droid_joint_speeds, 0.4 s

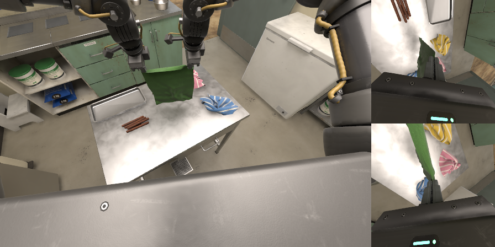R joints 115 9 -116 90 -65 5 81, 624 -90 1161, 35 0 -94, 94 0 35, 2. L joints 116 12 -116 92 -65 4 80, 624 115 1161, 35 0 -94, 94 0 35, 2. Torso joints 856. Base. Head -7 60. Camera 116 -8 1535, 49 -6 -87, -12 -99 0

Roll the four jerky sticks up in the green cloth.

[-0.10, -0.12, -0.09, -0.48, 0.09, 0.06, -0.30, 0.96, -0.10, -0.11, -0.08, -0.46, 0.09, 0.04, -0.30, 0.97, -0.001, 0.000, 0.000, 0.000, 0.00, 0.00]
